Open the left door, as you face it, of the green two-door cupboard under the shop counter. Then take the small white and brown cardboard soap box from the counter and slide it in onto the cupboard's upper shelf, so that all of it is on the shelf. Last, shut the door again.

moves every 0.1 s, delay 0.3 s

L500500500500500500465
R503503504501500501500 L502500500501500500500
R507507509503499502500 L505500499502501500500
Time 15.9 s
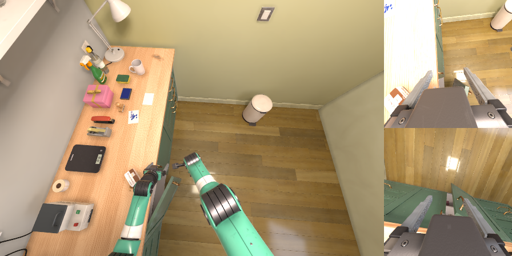C569 R502712268499600501504501400080e520603234 L455711272504588548600500492080e448632187

R517512517506498505500e526532480 L511499499504502500500
R526516523510496508500e532528485 L516498498505503500500
R533517528514495510500e537527484 L522497499508504500500
R536516529518495511500e537523484 L527497498510505499500
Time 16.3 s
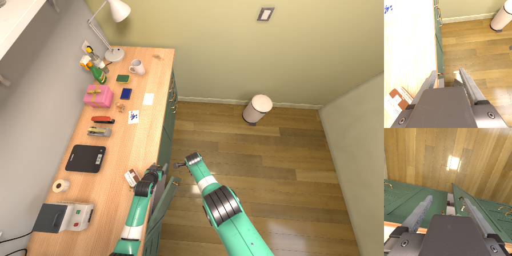C569 R504714271496600504505504400080e524607231 L456711272504587549600500491045e448632186

R537513528520496511500 L530497498511506499500
R538508525522497510500 L534496497512507498500
R538503524524499507500 L536495497512508497500
R538498520525500505500 L537495496512509497500
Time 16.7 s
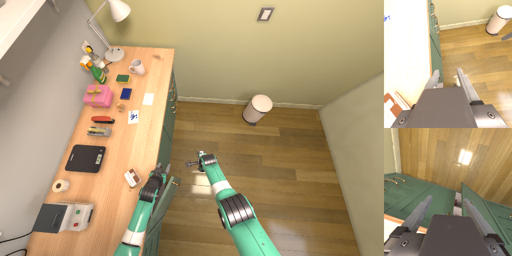C569 R515719280483596521509522403080e536616226 L465710271507581558599501486045e447632183

R539493519525501502500 L537494497512510496500
R540488517525502500500 L536494497512511496500
R542485515524504496500 L536493496511511495500
R543482513523506494500 L535492495510512495500
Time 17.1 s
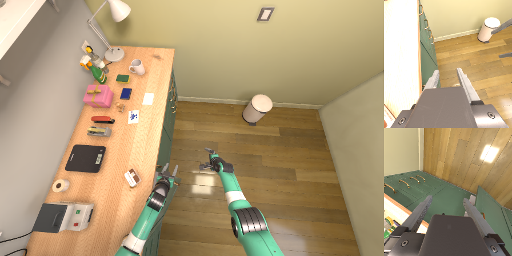C569 R528719287476586546507548413080e546623215 L477708270516572567597501477045e445631181

R545480513522508491500 L535492495509512495500
R546477512521509489500 L535491495508512495500
R548476511518510487500 L535491495507513495500
R550475509516512485500 L535490495507513495500
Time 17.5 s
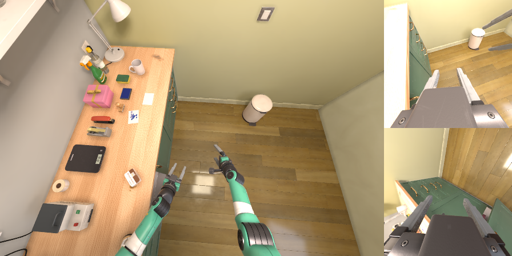C569 R542713292483571568506570429080e550628205 L488706269529562573593499464045e444631182

R545478508512512486500 L530491495506512495500
R534484505508510489500 L523493496504509496500
R524488505505507493500 L515496496502506498500
R518489504504505494500 L511497498502505499500
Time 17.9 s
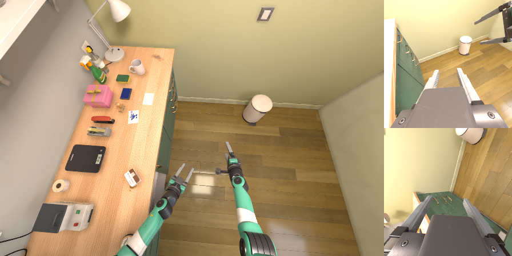C569 R558705295503558581509581442080e550629199 L500702267543555572587498450045e445632183

R516491504503505495500 L510497498502504499500
R515492502502505495500 L510497499502504498500
R516491502501506495500 L511497498501504498500
R527485505501509491500e500501500 L516494498502506498500e502500503
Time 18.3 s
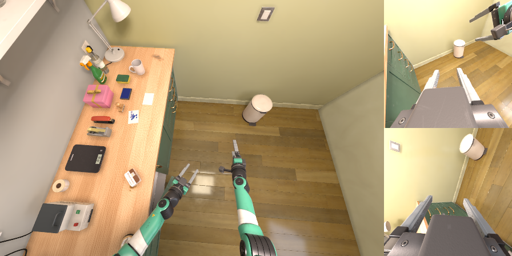C569 R566702297514553584512583446080e551630198 L505701266549552570583497445045e445632184

R538478507500513487500e500502502 L523491497503509497500e503503504
R548472509498517485500e500502504 L530488495504512497500e503505504
R550469509495518485500e500500509 L532487495503514497500e504503506
R549465509492519487500 L533486494502514497500
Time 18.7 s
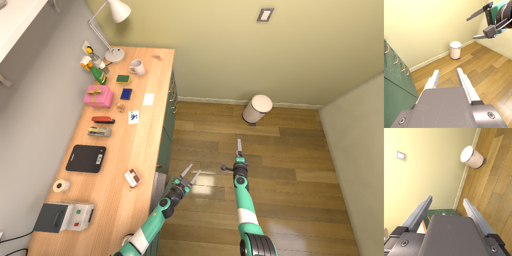C569 R574698298526548583515583447080e551629199 L509700266554549568579496439045e446632185

R547462509489519488500 L532486494500514498500
R544457509487519491500 L533484494500515499500
R542455507485518493500 L532484494500515500500
R539451504483516497500 L532483494500515500500
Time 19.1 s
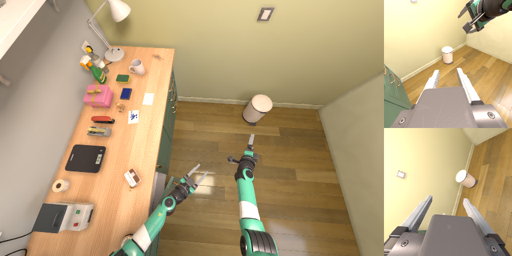C569 R591686301551548571515577438080e551628203 L520694264566545560569496428045e448632188

R537448501481515500500 L533482494499514501500
R534445497480513503500 L534480493499514502500
R532443494480511505500 L535479493498514504500
R531441490480509507500 L536478491498514505500
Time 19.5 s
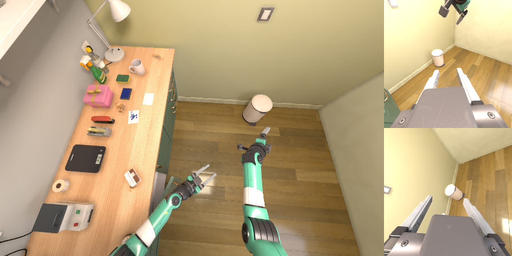C569 R604670303565557550505563422080e553624213 L531689262575545548555496417045e450632191

R531440487481508508500 L537477492498514507500
R530439484482507509500 L536476491497513508500
R530439481483506509500 L535475491497511509500
R530440480483506509500 L534475490497510509500
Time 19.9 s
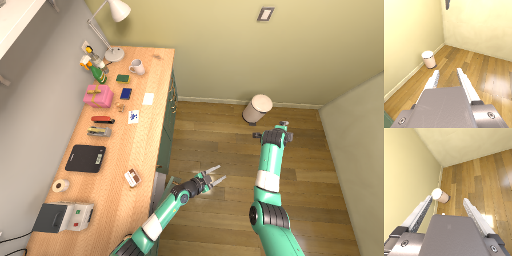C569 R615650301565570529492544410080e559616226 L543682259579550534542496409045e455631195

R531440479484505509500 L534475490498509509500
R531440479484506508500 L533475490498508509500
R530440480484506508500 L530477490498507508500
R526446483486505506500 L525480491498506507500
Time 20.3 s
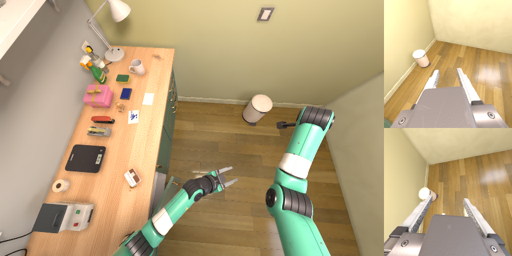C569 R625630295558581510483524404080e569602237 L555673256577559523530497405045e462629201

R521454487488504505500 L520483493498505506500
R515466490491503503500 L515488495499504505500
R511476494493502501500 L511491497499502504500
R506486496
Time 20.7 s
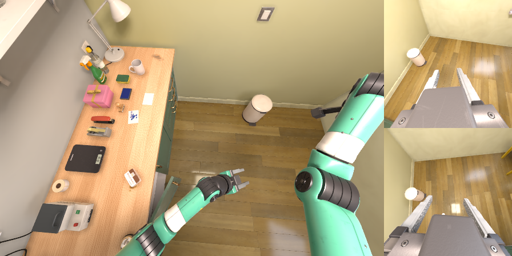C569 R634612289551586493476507403080e578583245 L564666253573566516524498403045e471626206

R503494499498500500500
hold
L500500500
hold
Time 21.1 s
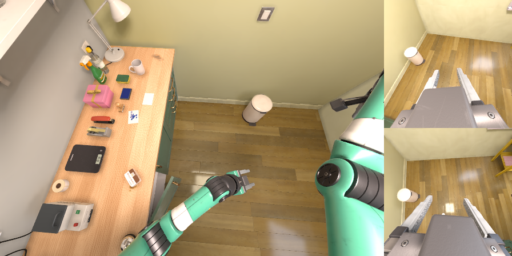C569 R636605287550586487475500403080e581575246 L567664252571569515522498403045e474625208

hold
B500500501
B499499504
B498497508
B497495513
B496493518
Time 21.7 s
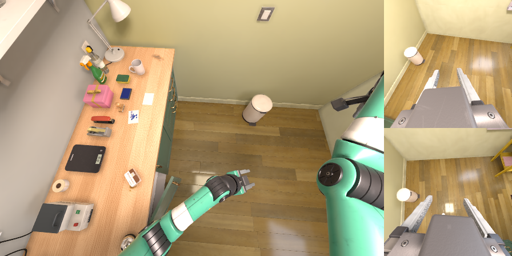C569 R637605287550586487475500403080e581574247 L567664252571569514522498402045e474625207

B496492523
B495491528
B494489532
B492487537
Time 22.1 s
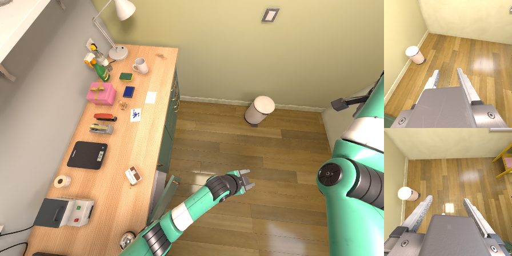C569 R636605287550586487475500403080e580574247 L567664252571569514522498402045e474625207

B491485541
B491484545
B491482549
B490481554
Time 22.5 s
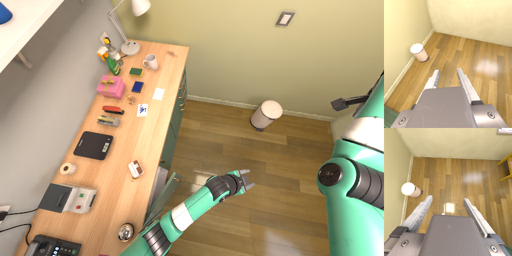C569 R637605287550586487475500403080e580574247 L567664252571569514522498402045e475625207

B489480558
B488478562
B488477565
B487476568
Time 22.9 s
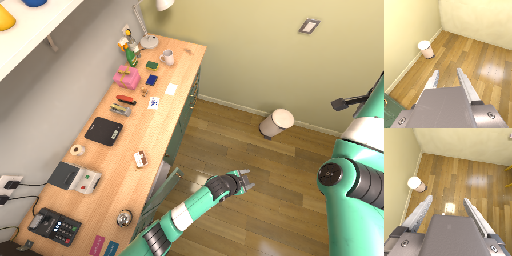C569 R637605287550586487475500403080e580574248 L567664252571569514522498402045e475625206

B487475571
B486473575
B486472578
B485471580
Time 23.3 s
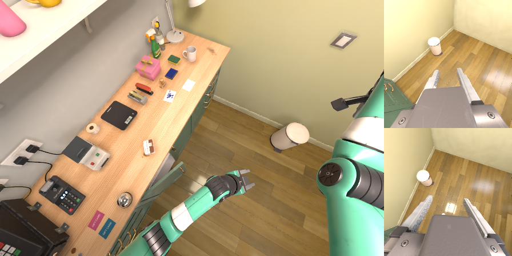C569 R636605287550586487475500403080e580574248 L567664252571569514522498402045e475625206

B485470582
B484470584
R500500500 B484469586
B484468588
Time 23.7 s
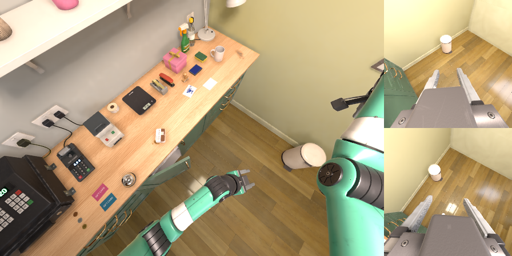C569 R636605287550586487475500403080e580574248 L567664252571569514522498402045e475625206

B484468590
B484468591
L500500500 B484467591
B483466592
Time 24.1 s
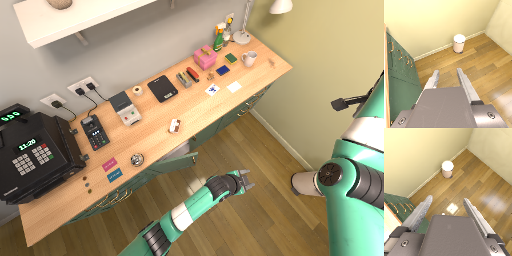C569 R636605287550586487475500403080e580574248 L567664252571569514522498402045e475625206

B483466592
B483467593
B484467592
B484467592
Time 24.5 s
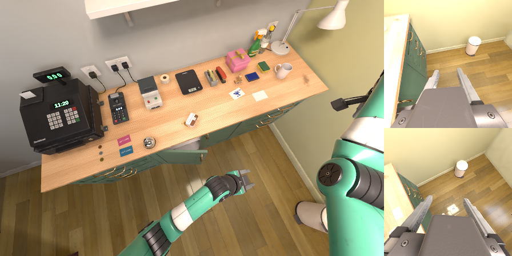C569 R636605287550586487475500403080e580574248 L567664252571569514522498402045e475625206

B484467591
B483467591
B483468590
B484469588
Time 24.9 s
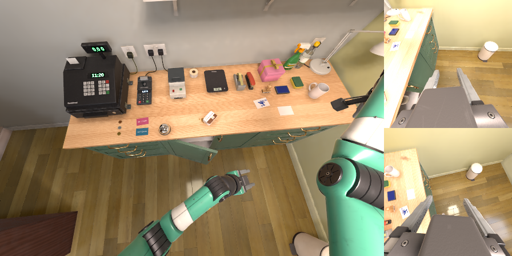C569 R636605287550586487475500403080e580574248 L567664252571569514522498402045e475625206

B485469586
B485469584
B485470582
B485472580
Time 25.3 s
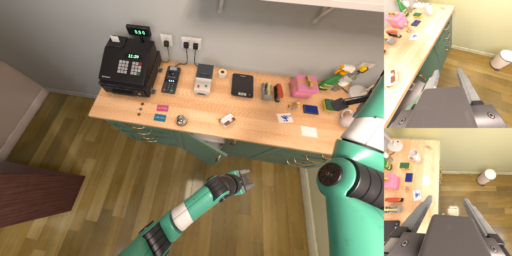C569 R636605287550586487475500403080e580574248 L567664252571569514522498402045e475625206

B486473578
B486473575
B486474572
B487476568
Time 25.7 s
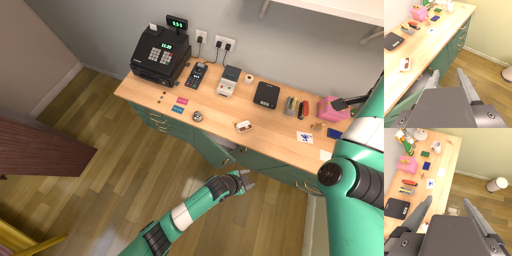C569 R636605287550586487475500403080e580574248 L567664252571569514522498402045e475625206

B488477565
B489478561
B489479558
B489481554
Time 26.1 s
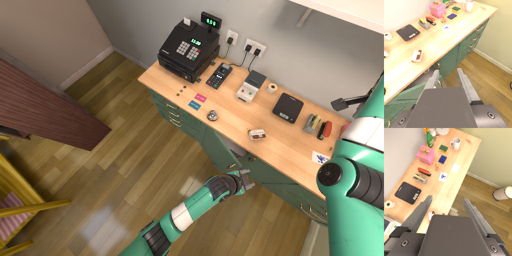C569 R636605287550586487475500403080e580574248 L567664252571569514522498402045e475625206

B490483550
B491484546
B492485541
B493487537
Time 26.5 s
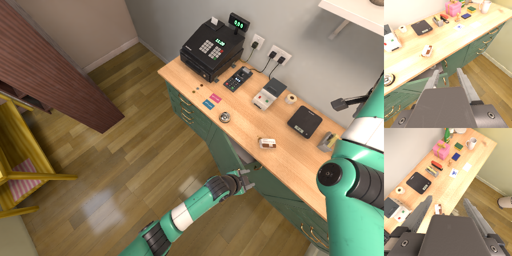C569 R636605287550586487475500403080e580574247 L567664252571569514522498402045e475625207

B494489532
B494490528
B495492523
B496494518
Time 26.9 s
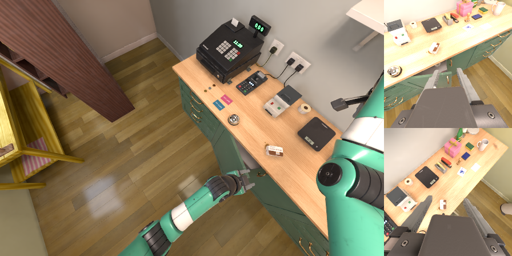C569 R636605287550586487475500403080e580574247 L567664252571569514522498402045e474625207

B498496513
B498497509
hold
hold
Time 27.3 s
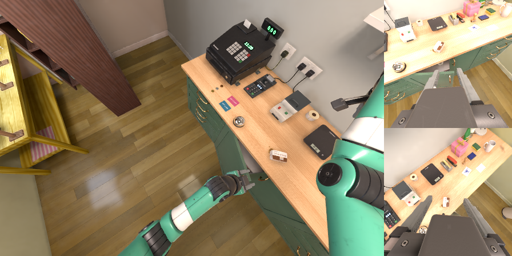C569 R636605287550586487475500403080e580574247 L567664252571569514522498402045e474625207

hold
hold
R500501500 L500501500
R500504500e500504500 L500504500e500504500
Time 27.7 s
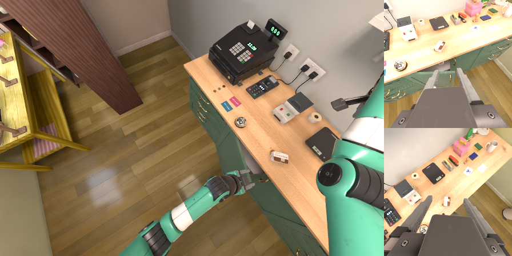C569 R636605287550586487475500403080e581574246 L567664252571569514522498402045e474625208

R500508500e500508500 L500508500e500509500
R500513500e500513500 L500513500e500514500
R500517500e500517500 L500517500e500517500
R500520500e500521500 L500521500e500521500
R500524500e500524500 L500524500e500524500
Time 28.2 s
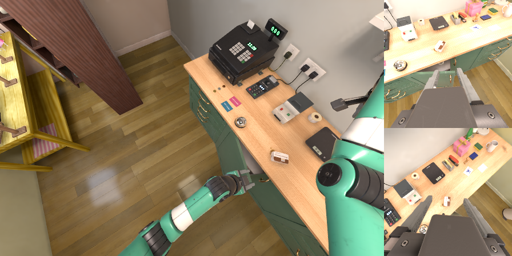C569 R636605287550586487475500403080e581575246 L567664252571569514522498402045e474625208

R500528500e500527500 L500528500e500526500
R500532500e500529499 L500531500e500527500
R500533500e499530499 L500532500e500527500
R500530500e500529500 L500529500e500527500
